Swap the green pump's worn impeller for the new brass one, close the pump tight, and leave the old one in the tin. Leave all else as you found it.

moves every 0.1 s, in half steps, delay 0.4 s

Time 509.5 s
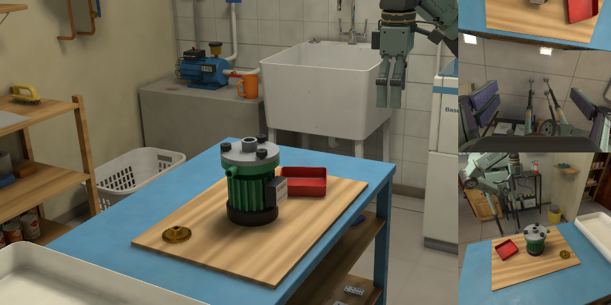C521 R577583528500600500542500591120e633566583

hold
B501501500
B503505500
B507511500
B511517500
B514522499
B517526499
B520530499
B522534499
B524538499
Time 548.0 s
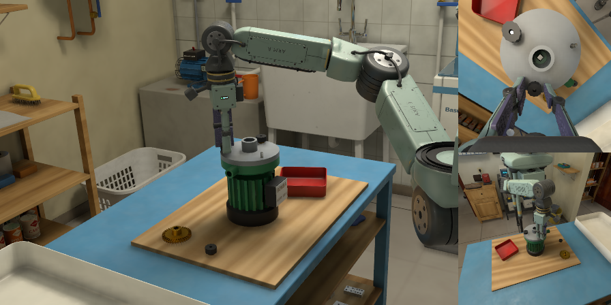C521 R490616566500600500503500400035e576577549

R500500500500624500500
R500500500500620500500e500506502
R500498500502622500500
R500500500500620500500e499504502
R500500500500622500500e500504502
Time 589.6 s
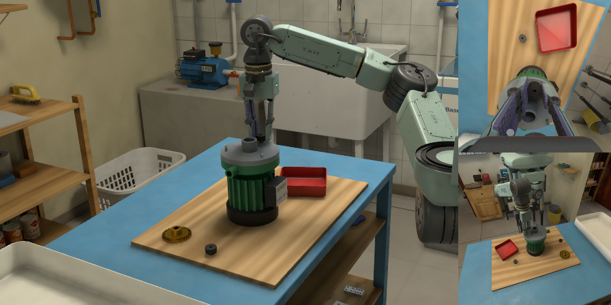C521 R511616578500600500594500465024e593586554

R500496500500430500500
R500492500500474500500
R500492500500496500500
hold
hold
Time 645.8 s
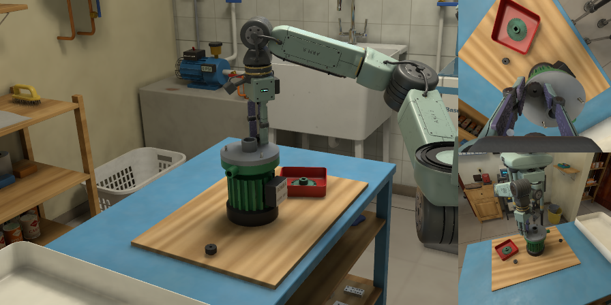C521 R511617578500600500536500407035e593586554

R500500500500378500500
R500498500500378500500e500502500
R500500500500386500485e501494498
R500500500500426500500
R500500500
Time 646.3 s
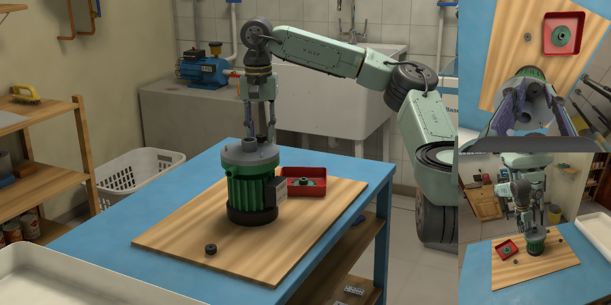C521 R511617578500600500600500491035e593586554

R500500500500496500500
R500500500
hold
R500500500500510500495
R500500500500550500500
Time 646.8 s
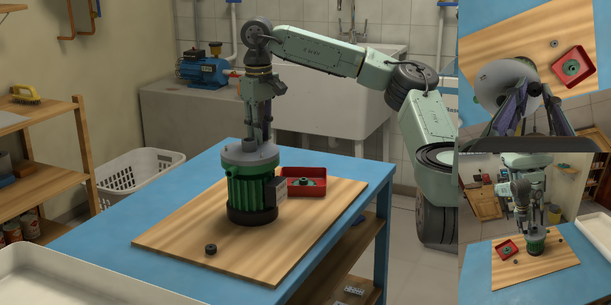C521 R511617578500600500577500563024e593586554

R500500500500594500500
R500500500500616500500
R500500500500622500500e507468486
R500500500500622500500
R500500500500620500500
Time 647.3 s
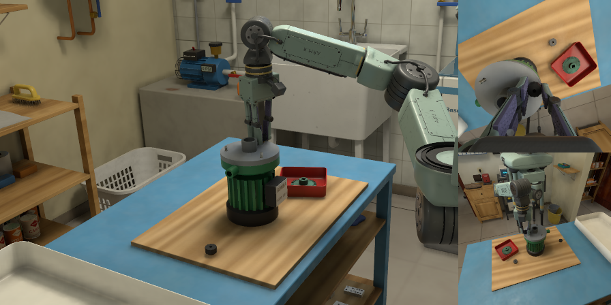C521 R511617578500600500586500551024e593585554

R500500500500624500500e502486493
R500500500500622500500e501494498
R500500502500622500500e500504502
R500500502500622500500
R500500502500620500500e499504502
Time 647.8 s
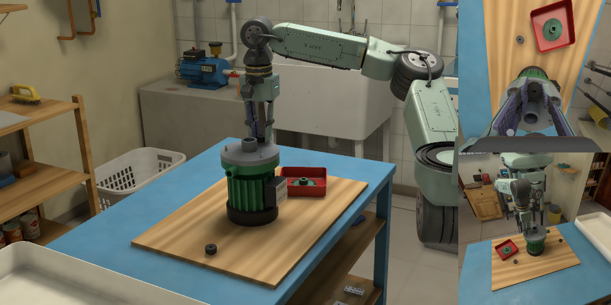C521 R511617578500600500590500457024e594578551

R500500502500622500500e499504502
R500500502500620500500e500500500
R500502502500624500500e500498500
R500502502500624500500e500500500
R500502502500622500500e498502500
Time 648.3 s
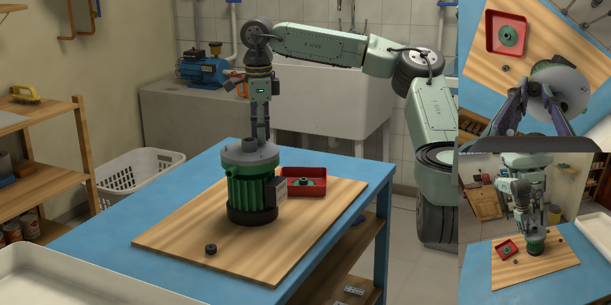C521 R511617578500600500500500400023e595577550

R502502500500620500500e500496498
R502502500500622500500e500502502
R502502500500624500500e500500500
R502502500498622500500e499506504
R502502500498622500500
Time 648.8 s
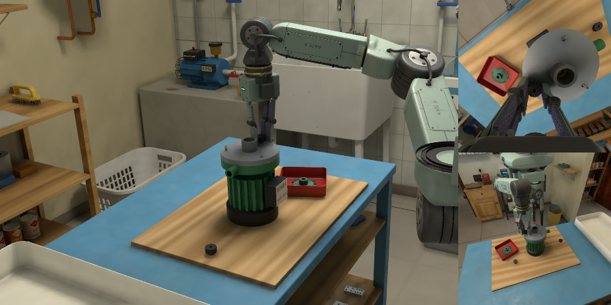C521 R511617578500600500406500466023e595577550

R502502500500614500511e499504502
R502502500500572498500
R500500500
hold
R500500498500492500500
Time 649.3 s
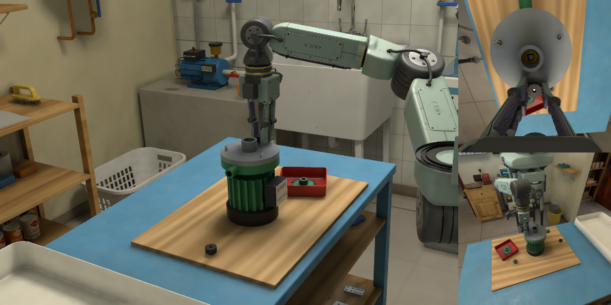C521 R511617578499600500429500570024e595577550

R500500500500450500500
R500500500500406500500
R500500500500384500500e496534516
R500500500500380500500
R500502500500378500500
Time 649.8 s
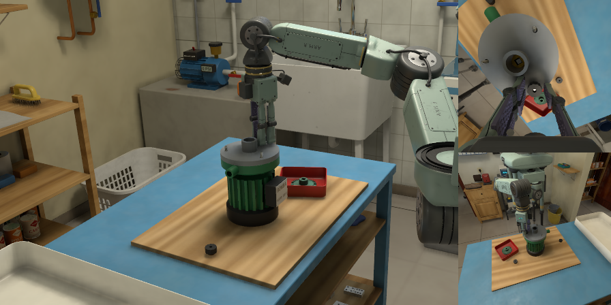C521 R511617578500600500452500588035e594578551

R500502500500382500500
R500500500500380500500e500502502
R500500500500378500500
R500498500500380500500e499506502
R500502500500378500500e500496498
